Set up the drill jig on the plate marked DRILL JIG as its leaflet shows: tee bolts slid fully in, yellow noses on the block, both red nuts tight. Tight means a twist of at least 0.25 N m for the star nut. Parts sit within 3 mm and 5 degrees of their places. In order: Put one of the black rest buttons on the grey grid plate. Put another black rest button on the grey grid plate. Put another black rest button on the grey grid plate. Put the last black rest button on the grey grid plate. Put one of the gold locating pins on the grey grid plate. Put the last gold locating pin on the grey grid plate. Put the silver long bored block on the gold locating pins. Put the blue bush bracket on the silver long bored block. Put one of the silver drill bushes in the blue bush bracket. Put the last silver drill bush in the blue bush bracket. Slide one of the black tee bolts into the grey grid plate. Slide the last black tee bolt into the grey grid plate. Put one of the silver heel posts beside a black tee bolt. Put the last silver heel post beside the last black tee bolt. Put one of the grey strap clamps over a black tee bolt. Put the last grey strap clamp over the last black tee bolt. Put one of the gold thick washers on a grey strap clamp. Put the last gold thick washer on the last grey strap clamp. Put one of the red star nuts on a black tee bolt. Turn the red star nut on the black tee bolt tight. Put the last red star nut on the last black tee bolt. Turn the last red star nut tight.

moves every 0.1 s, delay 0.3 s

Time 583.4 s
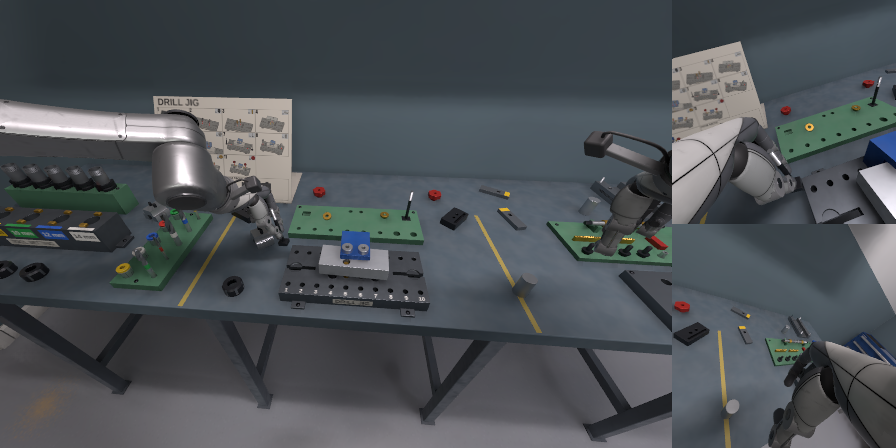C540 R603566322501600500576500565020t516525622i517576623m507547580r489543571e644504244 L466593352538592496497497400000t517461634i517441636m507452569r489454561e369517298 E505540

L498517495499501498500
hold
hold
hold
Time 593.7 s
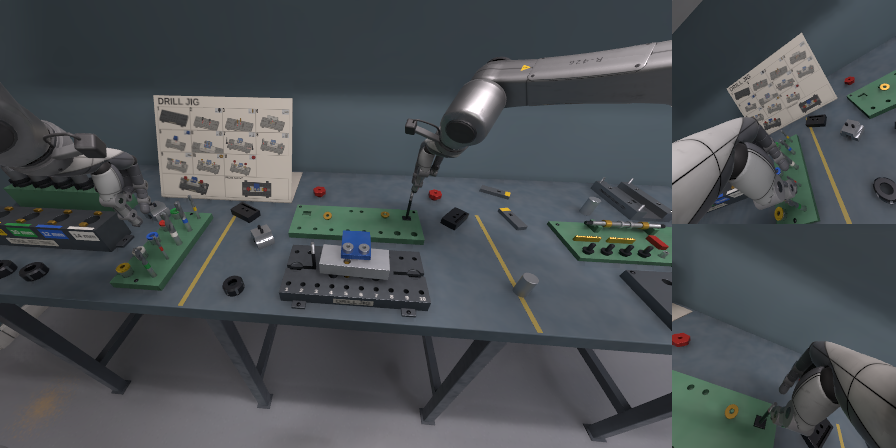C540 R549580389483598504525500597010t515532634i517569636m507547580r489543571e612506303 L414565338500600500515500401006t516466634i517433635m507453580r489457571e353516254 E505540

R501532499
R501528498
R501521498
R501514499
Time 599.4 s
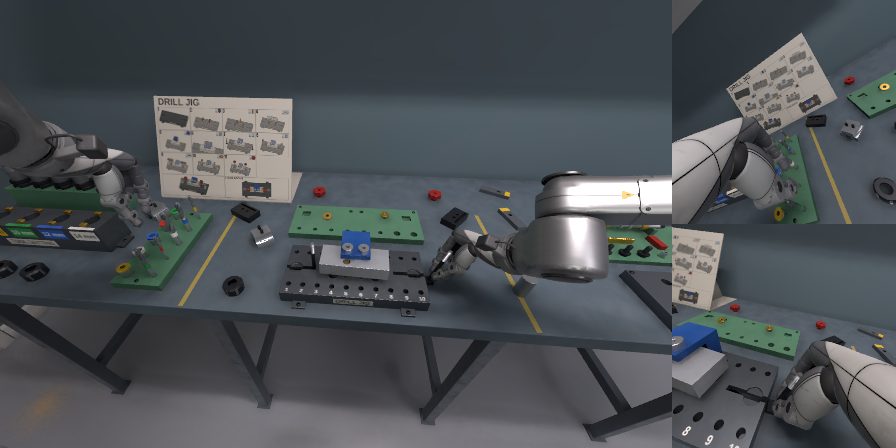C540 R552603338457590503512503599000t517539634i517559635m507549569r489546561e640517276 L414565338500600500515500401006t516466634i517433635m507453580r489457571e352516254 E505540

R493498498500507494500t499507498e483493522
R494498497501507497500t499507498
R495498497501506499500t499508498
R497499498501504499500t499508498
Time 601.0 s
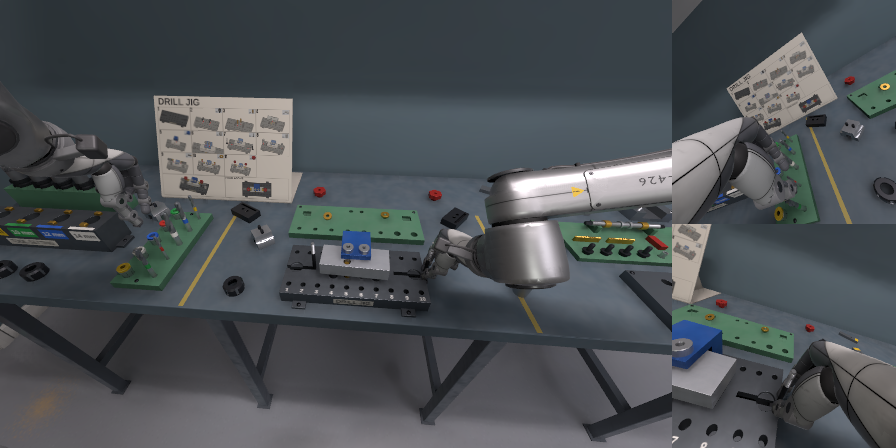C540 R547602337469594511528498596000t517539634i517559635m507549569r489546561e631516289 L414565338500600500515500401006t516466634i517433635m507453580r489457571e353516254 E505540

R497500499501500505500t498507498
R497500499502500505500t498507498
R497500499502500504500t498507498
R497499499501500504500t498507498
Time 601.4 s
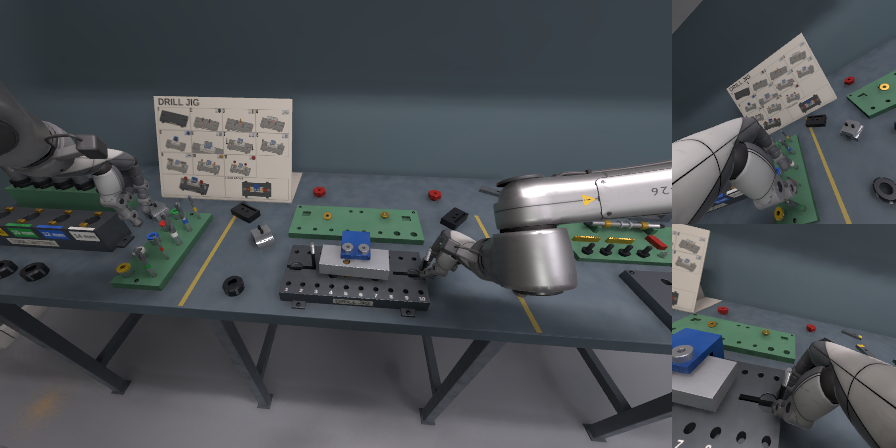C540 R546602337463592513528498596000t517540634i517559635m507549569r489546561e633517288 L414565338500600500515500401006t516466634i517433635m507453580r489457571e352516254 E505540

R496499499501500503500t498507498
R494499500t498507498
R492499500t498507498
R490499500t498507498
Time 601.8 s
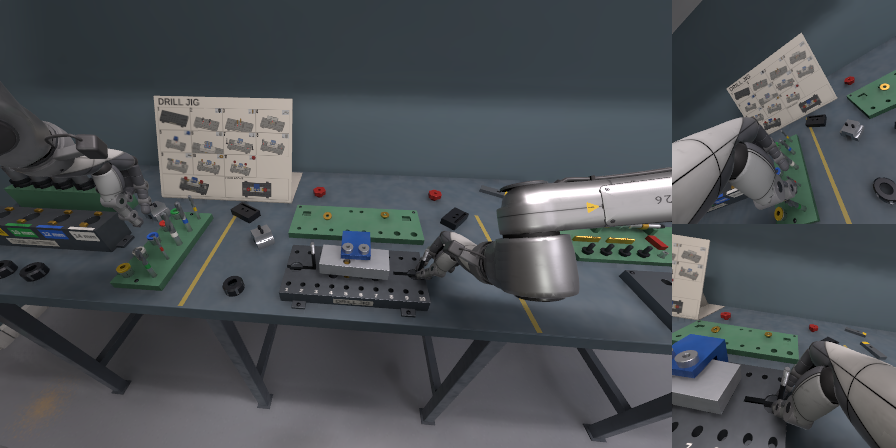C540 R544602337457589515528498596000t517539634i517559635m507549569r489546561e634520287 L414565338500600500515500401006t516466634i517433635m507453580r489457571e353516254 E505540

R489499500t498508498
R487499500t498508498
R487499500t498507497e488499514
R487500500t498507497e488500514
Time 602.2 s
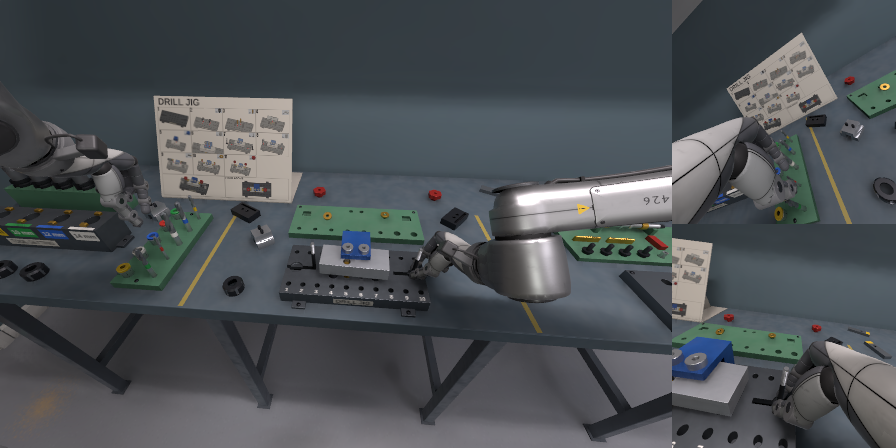C540 R540602338456589515528498596000t517539634i517559635m507549569r489546561e631520291 L414565338500600500515500401006t516466634i517433635m507453580r489457571e353516254 E505540

R488500500t498507497e491501512
R491500500t498507498e492502510
R493499499t498507498e495501507
R496499499t498507498e496501505
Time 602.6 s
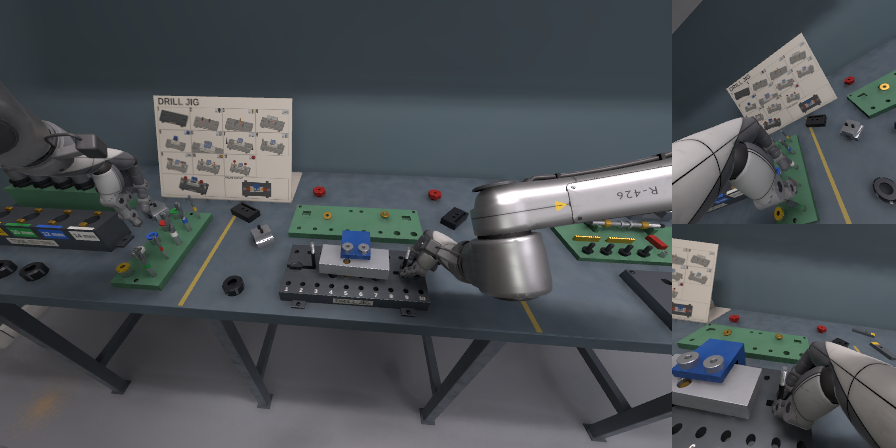C540 R535602338456589515528498596000t517540634i517559636m507549569r489546561e627520295 L414565338500600500515500401006t516466634i517433635m507453580r489457571e353515254 E505540

R498500499t498507498e497501503
Rt498507498
Rt498507498
Rt498507498
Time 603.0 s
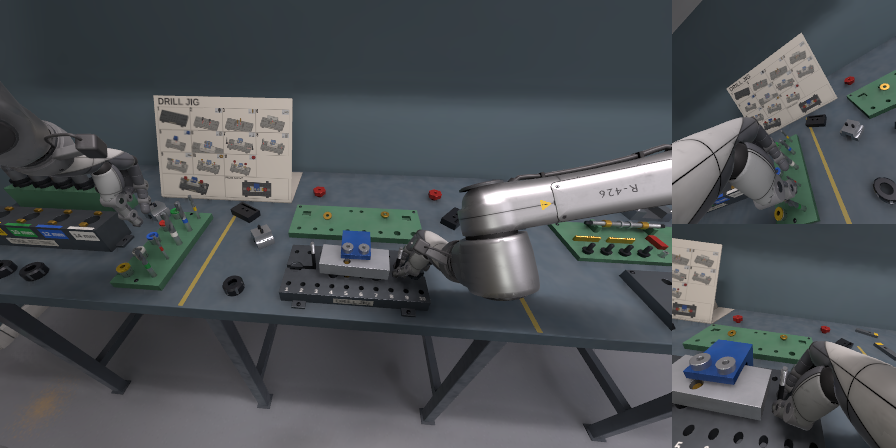C540 R532602338456589515528498596000t517540634i517559635m507549569r489546561e624520299 L414565338500600500515500401006t516466634i517433635m507453580r489457571e353516254 E505540

Rt498505498i501494498
Rt499502499i500498499
Rt500499500i500501500
hold
Rt500499500i500501500
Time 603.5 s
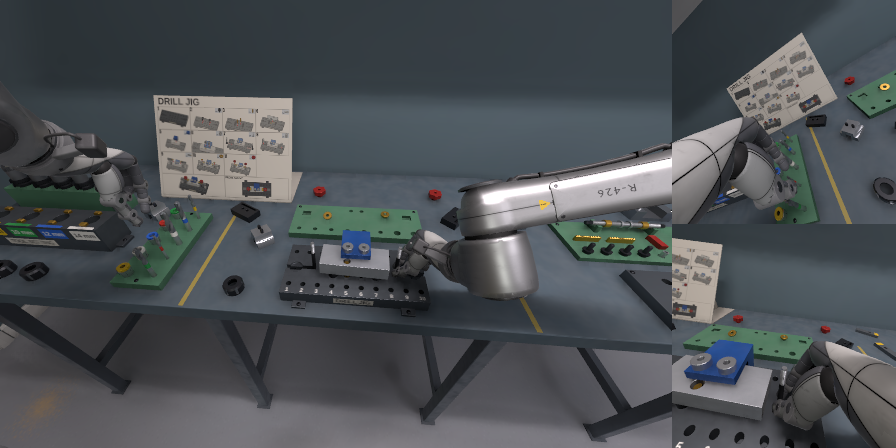C540 R532602338456589515528498596000t517540634i517560636m507549569r489546561e624520299 L414565338500600500515500401006t516466634i517433635m507453580r489457571e353515254 E505540

Rt500498500
Rt499496500i499503499
Rt499494500i499504499
Ri500503500
Rt499495501
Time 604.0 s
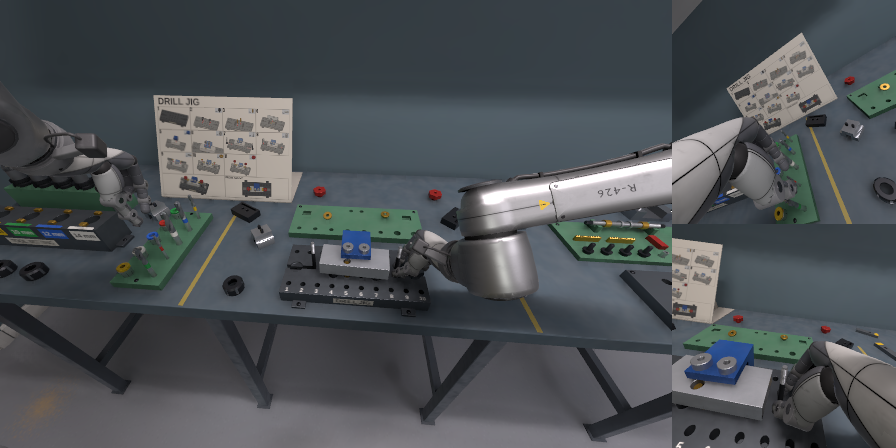C540 R532602338456589515528498596000t517539633i517562636m507549569r489546561e624520299 L414565338500600500515500401006t516466634i517433635m507453580r489457571e353515254 E505540

Rt499496501
hold
hold
hold
R500498499
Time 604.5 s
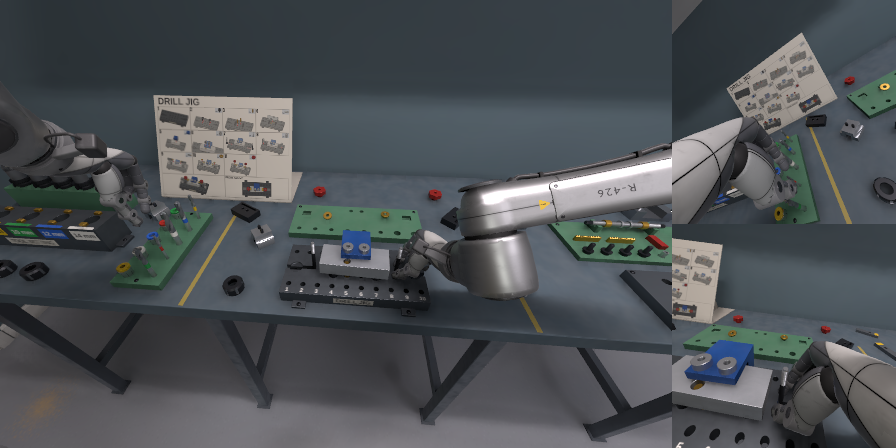C540 R532601338456589515528498596006t516535633i517565635m507548568r489546561e624520299 L414565338500600500515500401006t516466634i517433635m507453580r489457571e353516254 E505540

R500488499
R500476499t500499501m500500501r500500501
R501469499t500502500i499502500m500500502r500498505
R501469499t500501500i499504500m500499507r500498507
R501469499t499496500i499507500m500499505r500498507e503480486
R504472499t499492500i500509500m500497506r500499505e505481484
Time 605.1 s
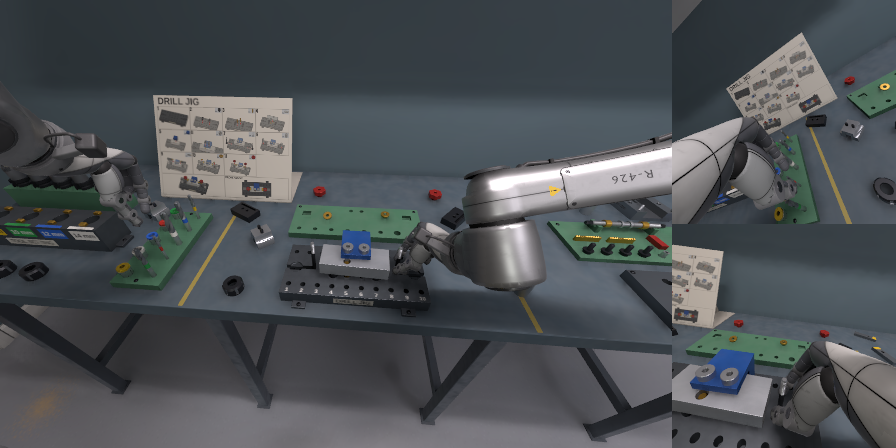C540 R532595338456589515528497596009t515532634i517565635m507548569r489546562e625517297 L414565338500600500515500401006t516466634i517433635m507453580r489457571e353515254 E505540

R518483498499500497500t499491500i500509500m500498504
R535494496498499494500m500499504r500500502
R546501494497499492500
R550505494496500491500t500498500m499502503
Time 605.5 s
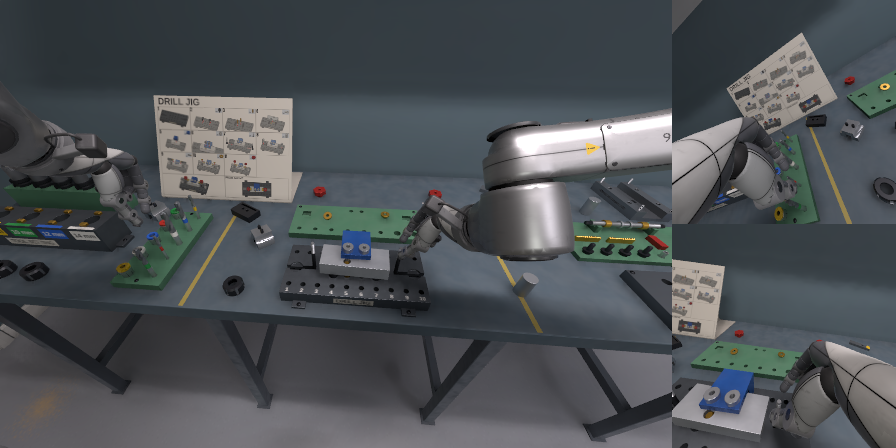C540 R535583338458590515528497596018t515526634i517575635m507545577r489543570e628508288 L414565338500600500515500401006t516466634i517433635m507453580r489457571e353516254 E505540

R548506494496500490500t500499500
R547507494496499490500e517502466
R547507495496499489500
R548506495497499489500
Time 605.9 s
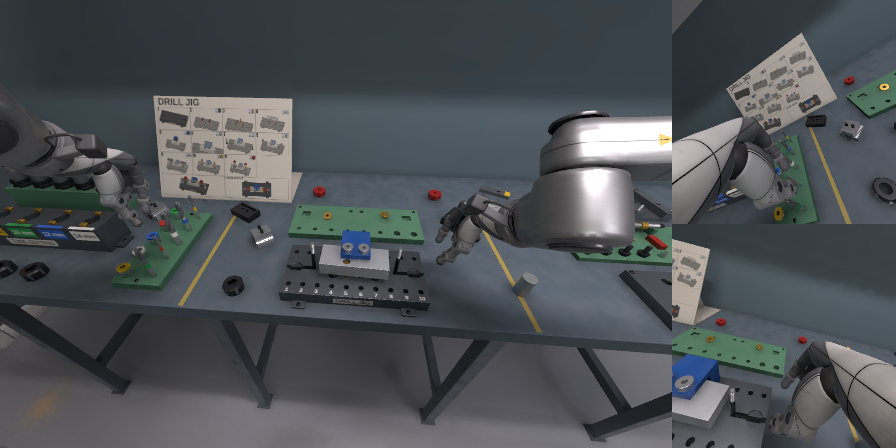C540 R552585336468594511527498596023t514523634i516578635m507546580r489543571e636508276 L414565338500600500515500401006t516466634i517433635m507453580r489457571e352516254 E505540

R548506494497500490500
R548507494497500490500
R546508494496500490500
R544508495497500490500
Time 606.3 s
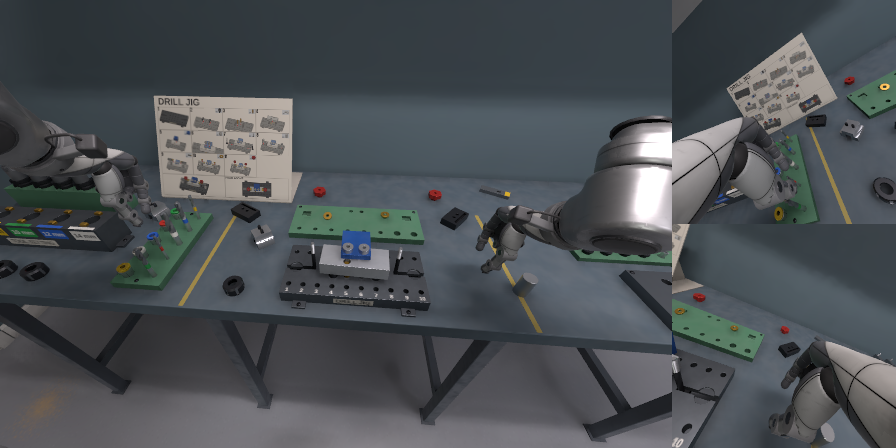C540 R576588334484599505526499597024t514523634i517579636m506547580r489543571e645511258 L414565338500600500515500401006t516466634i517433635m507453580r489457571e352516254 E505540

R536508496498500492500
R525509496498499495500
R513506498499500497500
hold
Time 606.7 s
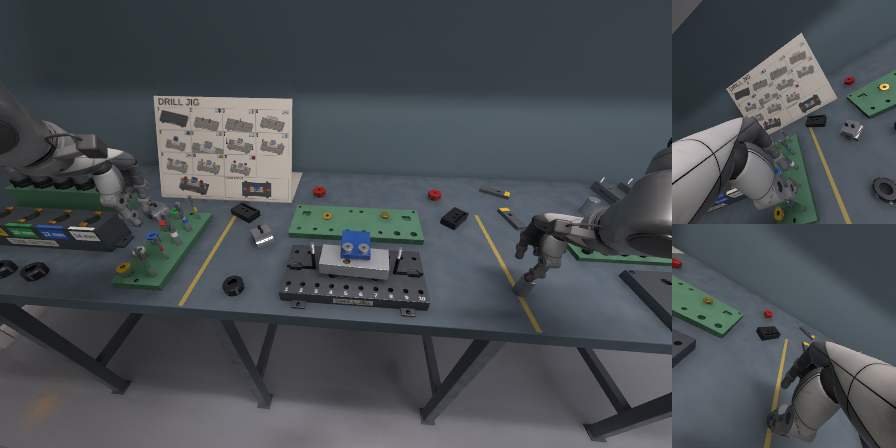C540 R594592332497600501525500597024t514523634i517579636m506547580r489543571e648515247 L414565338500600500515500401006t516466634i517433635m507453580r489457571e352516254 E505540

hold
hold
hold
hold
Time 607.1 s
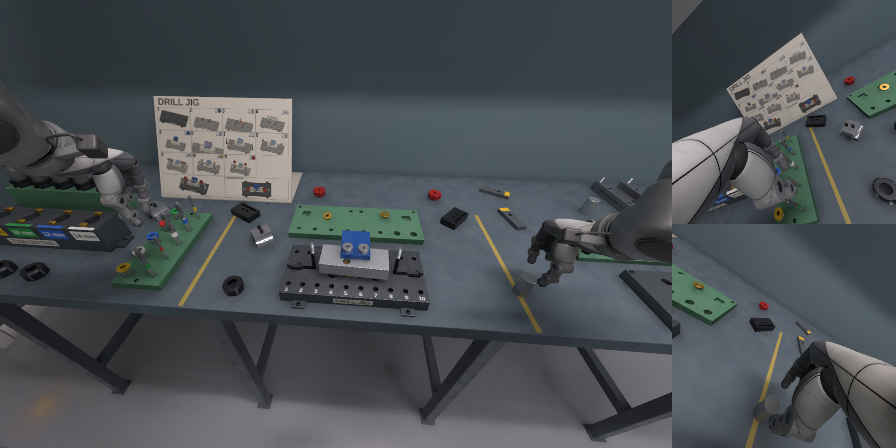C540 R598594332499600500525500597024t514523634i517579636m506547580r489543571e649515246 L414565338500600500515500401006t516466634i517433635m507453580r489457571e352516254 E505540

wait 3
R500506499500499500500
R500514499
R500518499e498499510
R500518499
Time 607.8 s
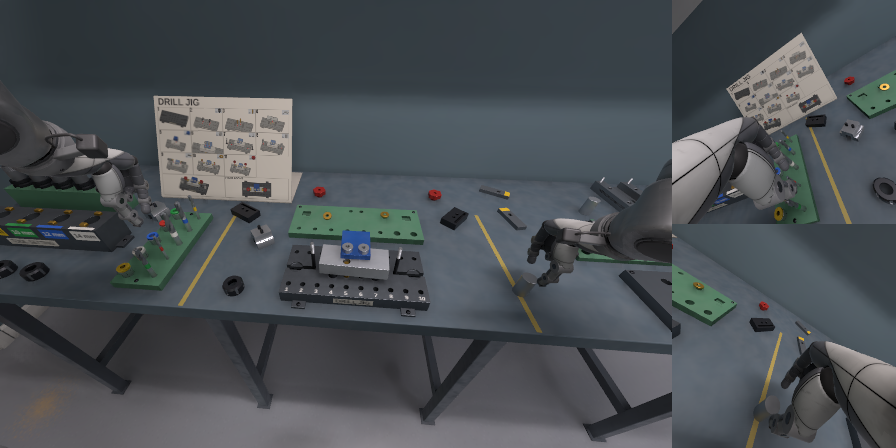C540 R597594332499600500525500597024t514523634i517579636m506547580r489543571e649515246 L414565338500600500515500401006t516466634i517433635m507453580r489457571e352516254 E505540

R500514499
R500510499
R500505499
hold
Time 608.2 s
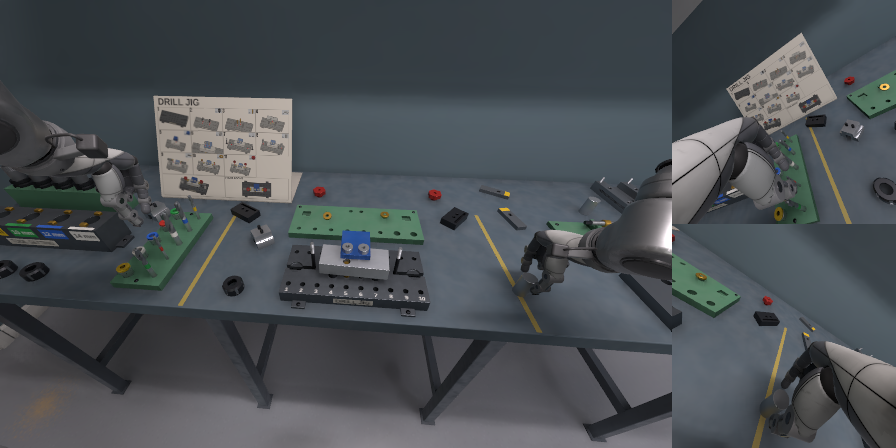C540 R598602332499600500524500597024t514523634i517579636m506547580r489543571e648516250 L414565338500600500515500401006t516466634i517433635m507453580r489457571e352515254 E505540

hold
Rt500502500i499498500
Rt501505500i500495500
Rt501505500
Rt501505500i500494500
Rt501504500i500495500
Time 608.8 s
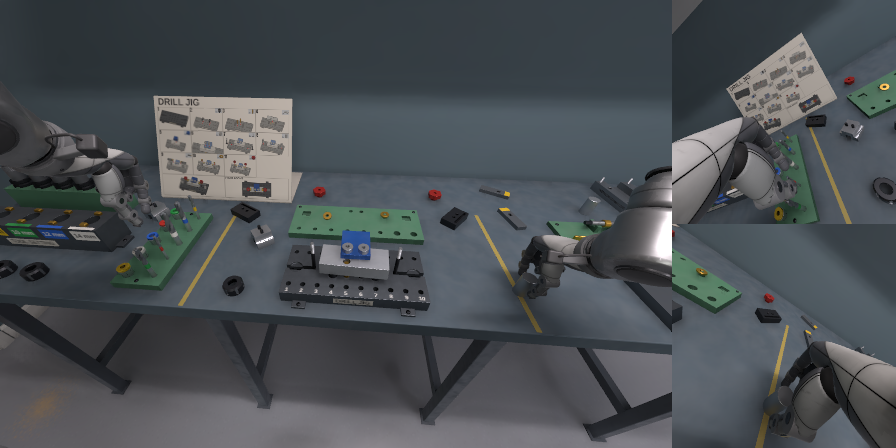C540 R597603332499600500524500597023t514524634i516578636m506547580r489543571e648516251 L414565338500600500515500401006t516466634i517433635m507453580r489457571e352516254 E505540

Rt501504500i500494500
Rt500501500i500494500
Rt500502499i500496499
Rt501510497i501489496m500500498r500500498
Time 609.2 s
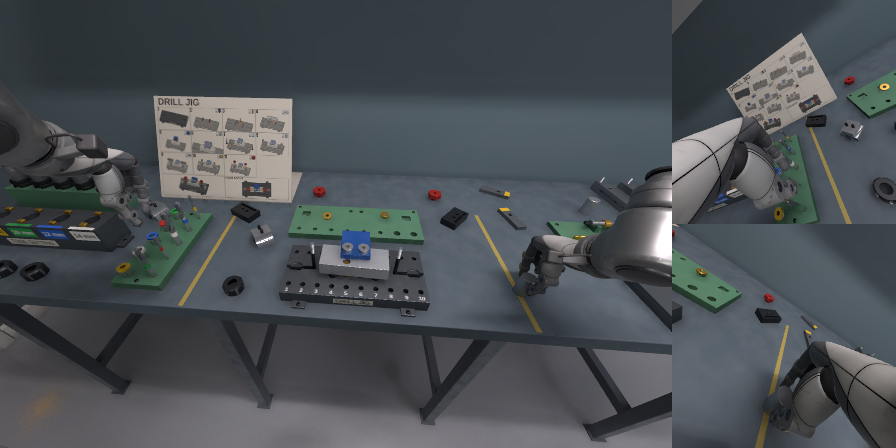C540 R597603332499600500524500597014t515529634i517572636m506547580r489543571e648516251 L414565338500600500515500401006t516466634i517433635m507453580r489457571e352516254 E505540

Rt502518495i503483494m500500496r500500497
Rt502521494i503481494r500500497
Rt502520494m500500497r500500497
Rt501520494m500500497r500500497
Rt501519494m500500497r500500497
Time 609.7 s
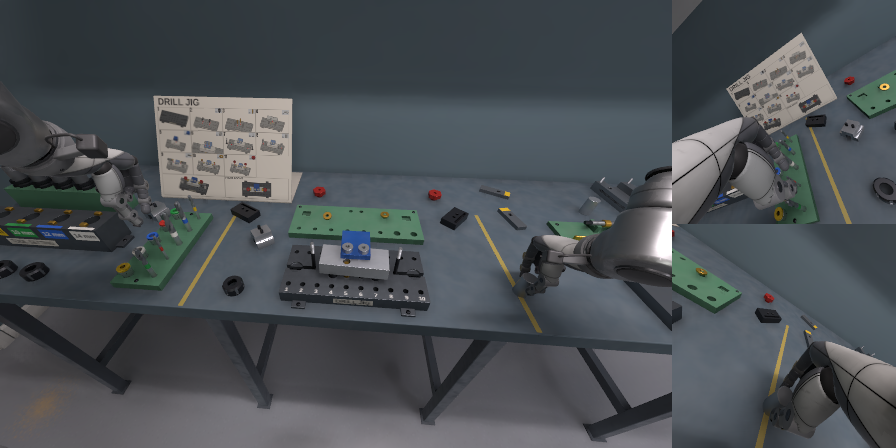C540 R597604332499600500524500597011t515531634i517569635m506547578r489543569e648516251 L414565338500600500515500401006t516466634i517433635m507453580r489457571e352516254 E505540

Rt501519494m500500497r500501497
R500498499t501519494m500500497r500501497
R500494499t501519494m500500497r500501497
R499488499t501519494m500500497r500501497
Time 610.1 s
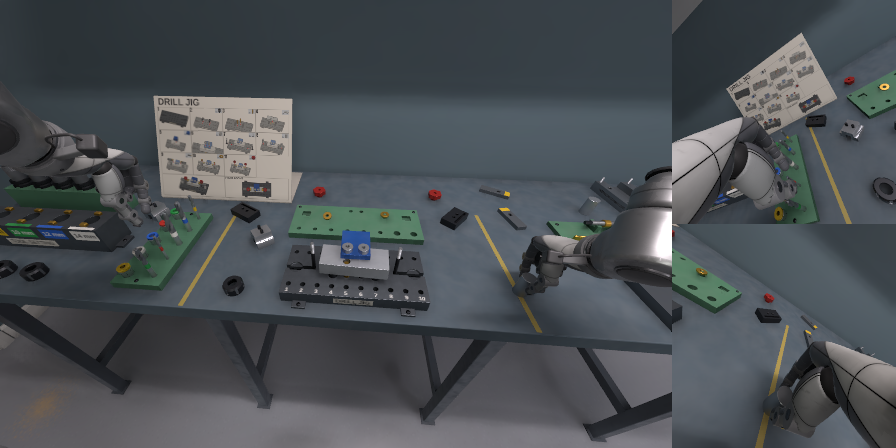C540 R597604332499600500524500597011t515531634i517569635m506547574r489544565e648516251 L414565338500600500515500401006t516466634i517433635m507453580r489457571e352516254 E505540

R497476499500498500500t501519494m500500497
R493463500500495499500t502519494m500501497r500501498
R483456501500493500500t502519494i503481493r500502499
R472457502500491500500t502519494
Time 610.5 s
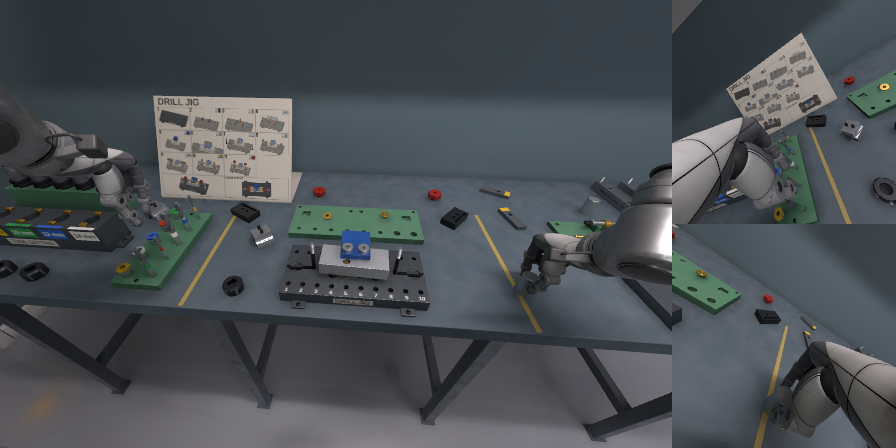C540 R597602332499600500524500597011t515531634i517569636m507548571r489545562e648516250 L414565338500600500515500401006t516466634i517433635m507453580r489457571e352516254 E505540

R461465503500491500500t501519494
R454474504500491500500t502519494e487483531
R449483504500491500500t502519494e483482538
R447488505500490500500t502519494e480483542
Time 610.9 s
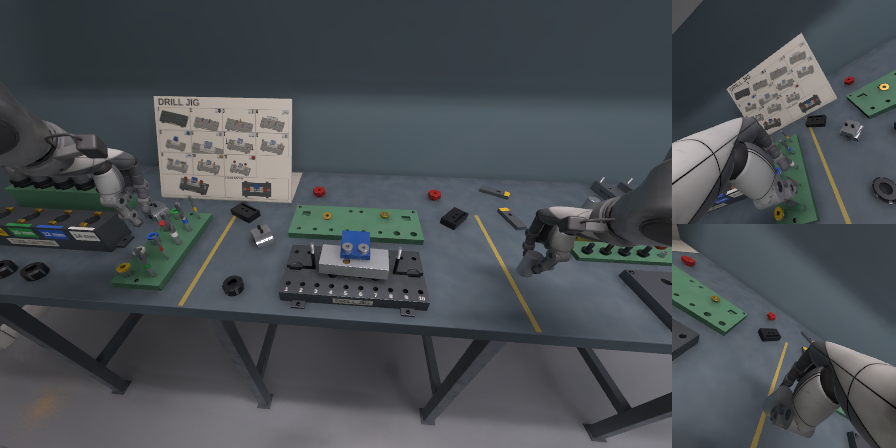C540 R591585332500600500515500599011t515531634i518569635m507549568r489547560e647513248 L414565338500600500515500401006t516466634i517433635m507453580r489457571e352516254 E505540

R447491504500491501500t502519495e477484543
R447491504500491501500t502519495e474484543
R447492503500491500500t502519494e471486542
R447491504500491500500t502519494e468487541
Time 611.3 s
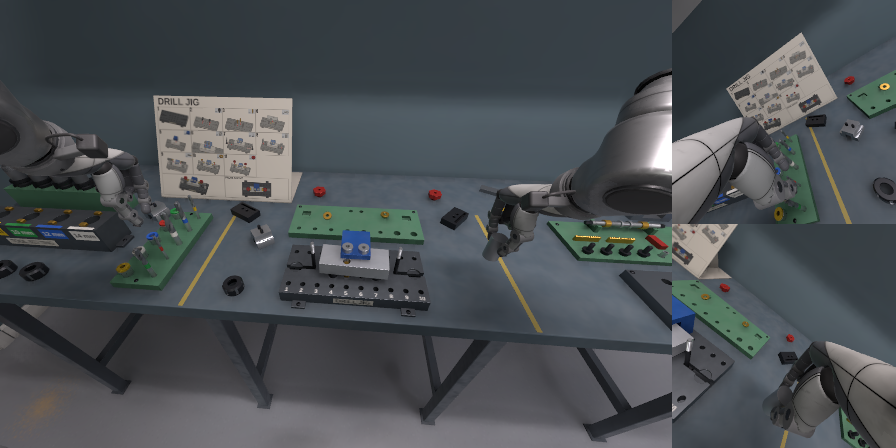C540 R570577334501600500502500600011t515531634i518569635m507549568r489547560e641505262 L414565338500600500515500401006t516466634i517433635m507453580r489457571e352515254 E505540

R447491504500491501500t502519494e466488538
R447491504501490501500t502519494e464489536
R447492504501490501500t502519494e463491534
R447491504500491501500t502519494e461492532
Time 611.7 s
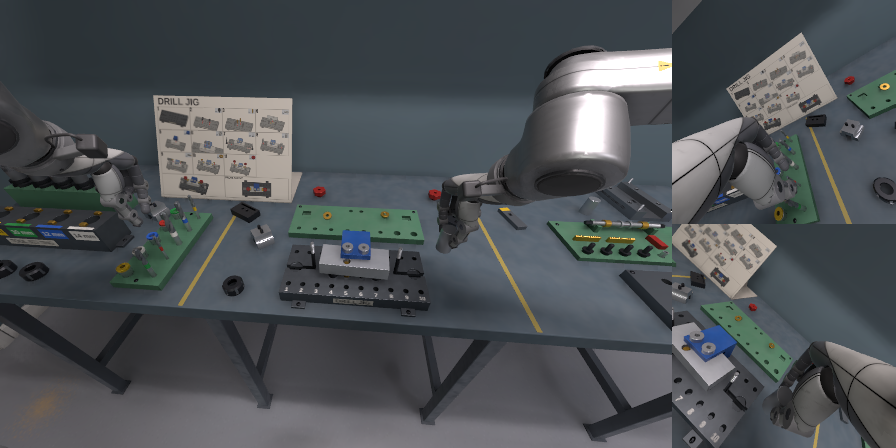C540 R545574336501600499487501599012t515531634i518569635m507549568r489547560e625497284 L414565338500600500515500401006t516466634i517433635m507453580r489457571e353515254 E505540

R448492504500491501500t502519494e460494529
R448492504501491501500t502519494e460495526
R448491504501491501500t503519494e460497524
R448491504501491501500t503519494e459499523
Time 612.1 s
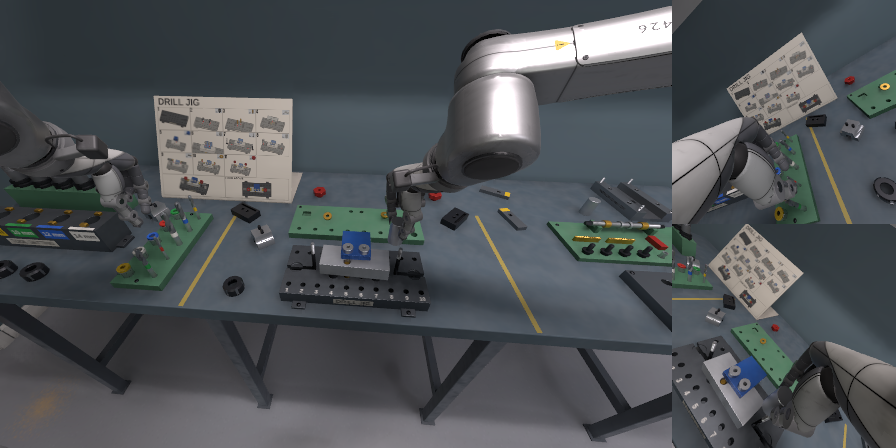C540 R525571338501600500475501597012t515531634i518569635m507549568r489547560e612494295 L414566338500600500515500401006t516466634i517433635m507453580r489457571e353516254 E505540

R448496504500491501500e458502522
R450502504500491501500
R455515504501491501500
R461529503501491501500
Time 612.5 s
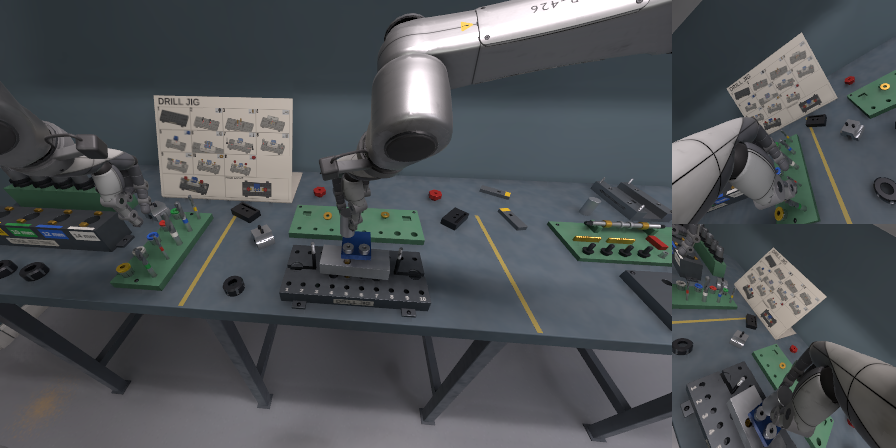C540 R499568341501600500461500592012t515531634i518569635m507549568r489547560e590492307 L414566338500600500515500401006t516466634i517433635m507453580r489457571e353515254 E505540

R473541502501491501500
R485546501501491501500
R494542500501493501500e491525514
R499532499501496501500e494520510
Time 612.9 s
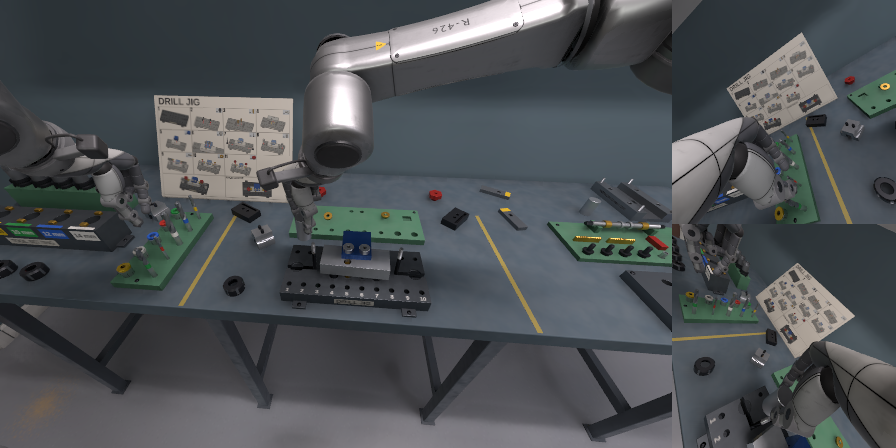C540 R480577342501600500449501586011t515531634i518569635m507549568r489547560e575500316 L414565338500600500515500401006t516466634i517433635m507453580r489457571e353515254 E505540

R502517499e498511505
R502506499
hold
hold
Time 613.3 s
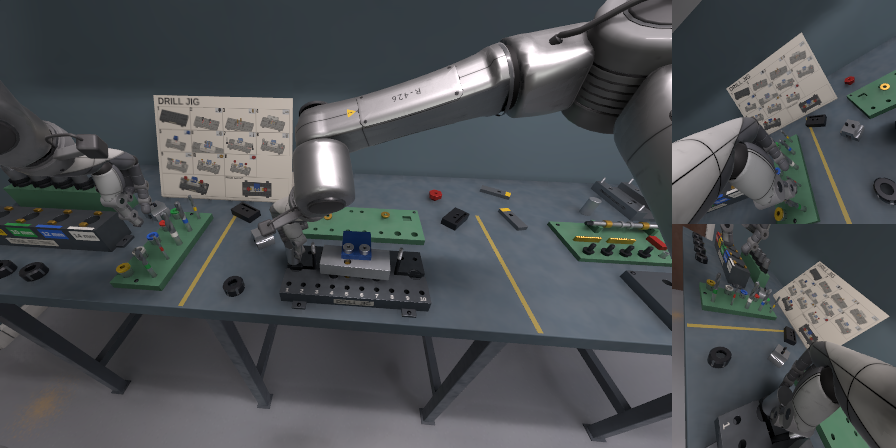C540 R477593342501600500442500581012t515531634i518569635m507549568r489547560e572508320 L414565338500600500515500401006t516466634i517433635m507453580r489457571e353515254 E505540

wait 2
R502498499
hold
R502498499
hold
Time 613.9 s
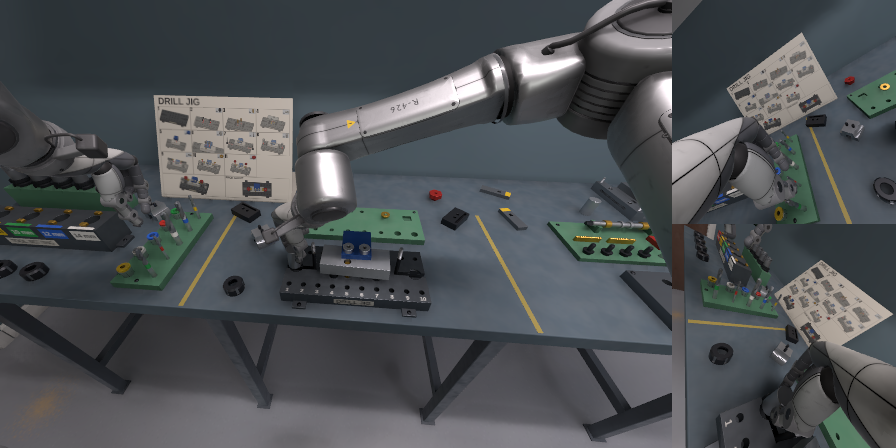C540 R477594342500600501442500581012t515531634i518569635m507549568r489547560e572508320 L414565338500600500515500401006t516466634i517433635m507453580r489457571e353515254 E505540

hold
hold
R501501498499500500500
R502503498
R502504498
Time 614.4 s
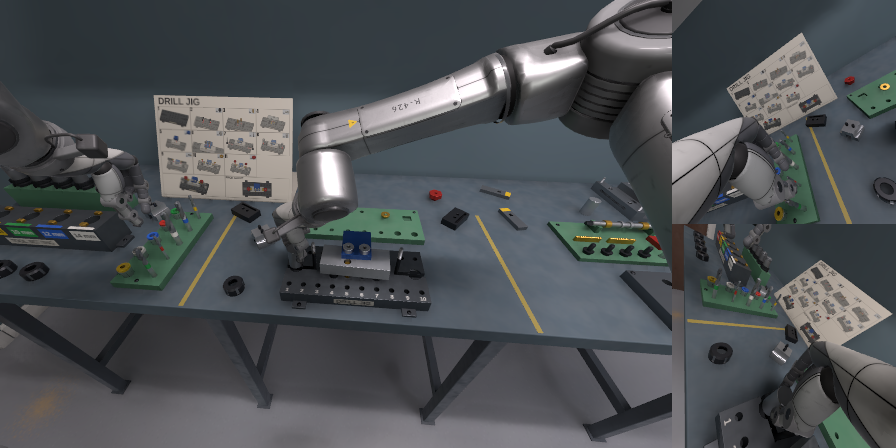C540 R478594343500600501442500581012t515531634i518569635m507549568r489547560e572507320 L414565338500600500515500401006t516466634i517433635m507453580r489457571e353515254 E505540

R502504498
R501504498
R501504499
R501503499
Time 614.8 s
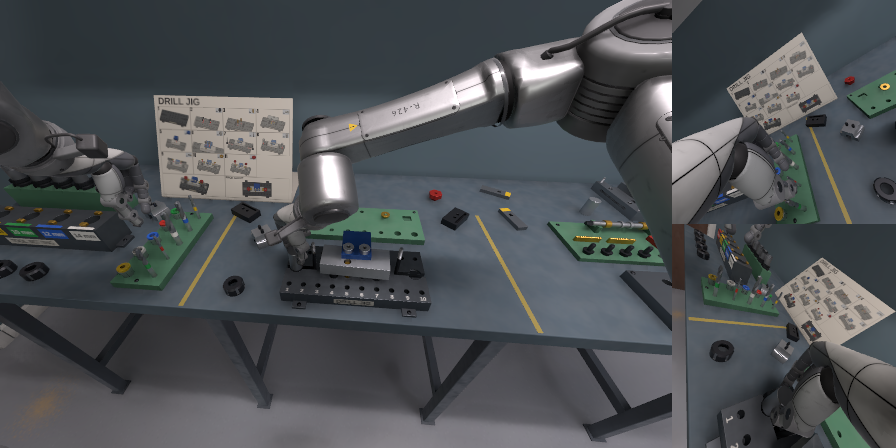C540 R478596342500600500442501581012t515531634i518569635m507549568r489547560e572508321 L414565338500600500515500401006t516466634i517433635m507453580r489457571e353515254 E505540

hold
Rt504520494i501482494
hold
hold
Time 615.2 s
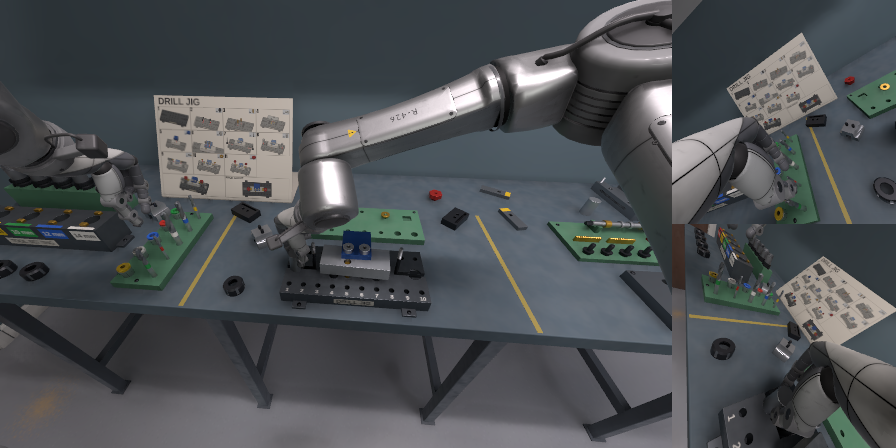C540 R478597342500600500442500581011t515531634i518569635m507549568r489547560e572510321 L414565338500600500515500401006t516466634i517433635m507453580r489457571e353515254 E505540

E491500
E470502
E449504
E442504
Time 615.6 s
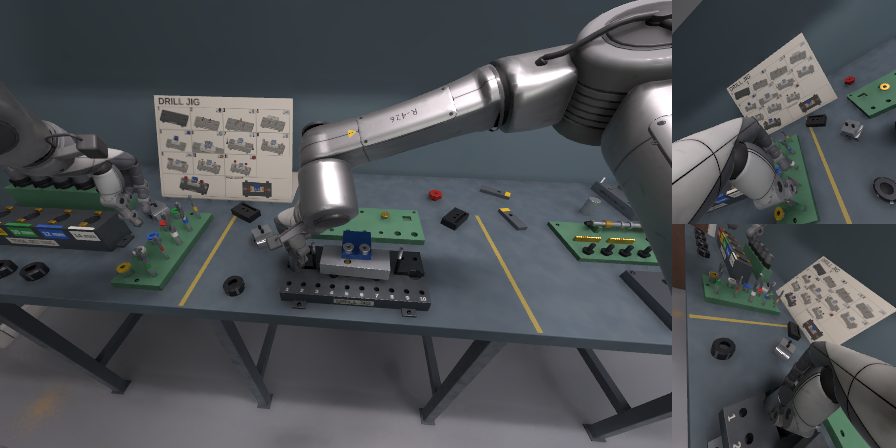C540 R478597342500600500442501581011t515531634i516569635m507548568r489547560e572510322 L414565338500600500515500401006t516466634i517433635m507453580r489457571e353515254 E505540

E457503
hold
hold
hold
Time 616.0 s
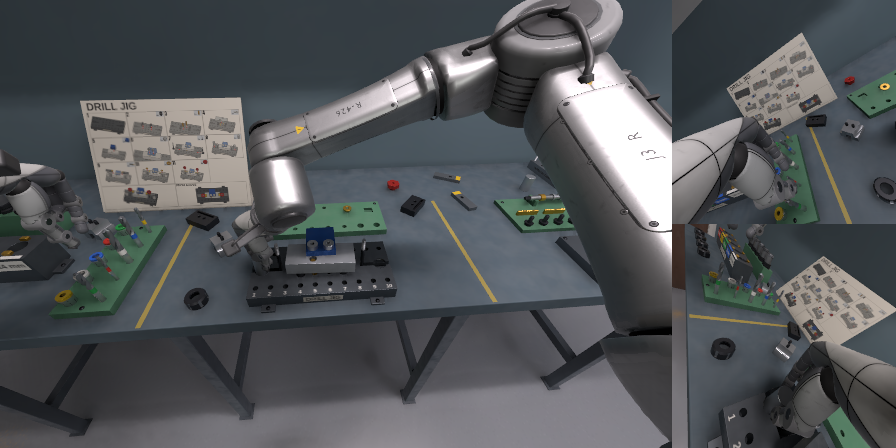C541 R455597335501600500426501567011t515531634i516569635m507548568r489547560e551509335 L393565318500600500535500406006t516466634i517433635m507453580r489457571e351515223 E493541

hold
hold
hold
R501499499
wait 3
R501498499
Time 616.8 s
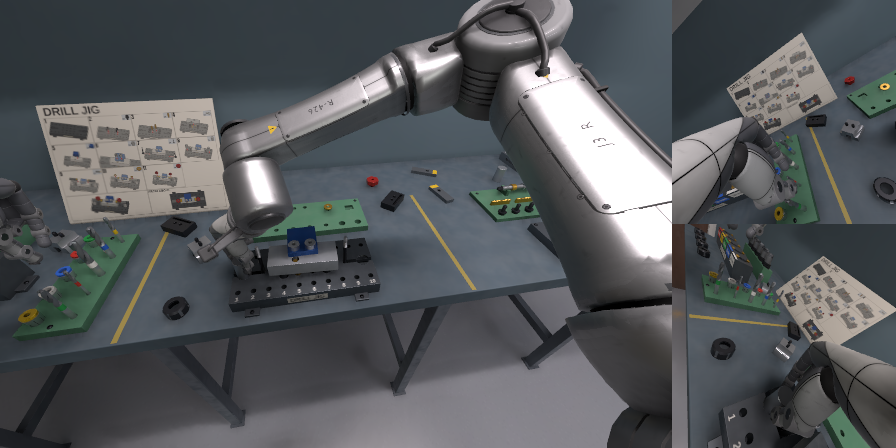C541 R451597334501600500424501565011t515531634i516569635m507548568r489547560e548509336 L390565314500600500538500408006t516466634i517433635m507453580r489457571e351515218 E491541

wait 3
Rt503518494i503482494
R501499499t501509498i501491498
Rt500499500i500501500
hold
hold
Rt500499500i500500499
Ri500501500
Rt499495500i500505500m500500501r500499501
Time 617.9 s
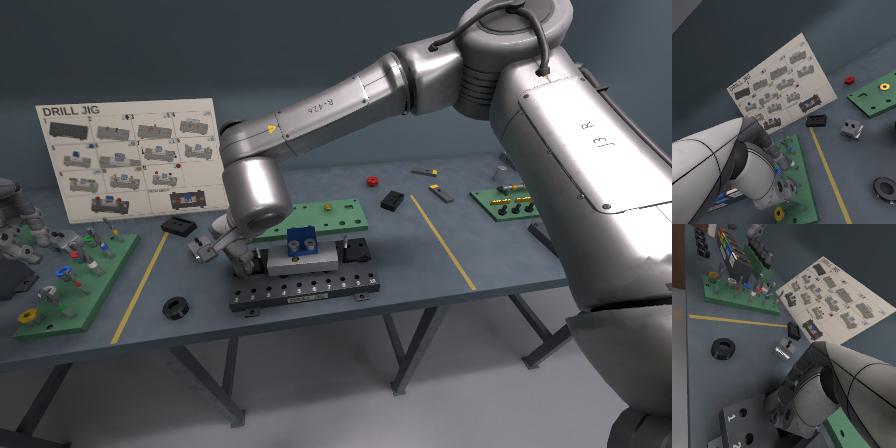C541 R451597334501600500424501565015t515529634i516571635m507548568r489547560e548509336 L390565314500600500538500408006t516466634i517433635m507453580r489457571e351515218 E491541

Ri500505500m500498504r500498505
Rt500497500i500504500m500499508r500497507
Rm500498508r500497507
Rm500500507r500499505
Rm500500502r500500504
Rm500500502
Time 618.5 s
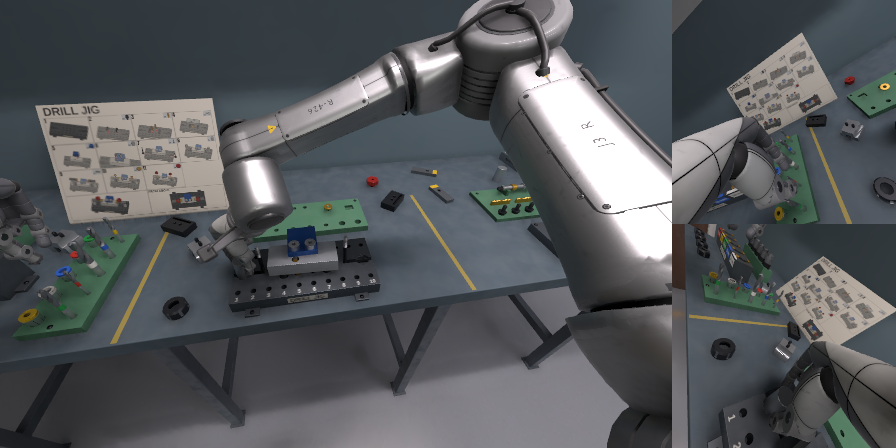C541 R451597334501600500424501565021t514525634i516576635m507547574r489544566e548509336 L390565314500600500538500408006t516466634i517433635m507453580r489457571e351515218 E491541

Rm500501502
R501492499
R501479499
R506466501500502500500m500500501
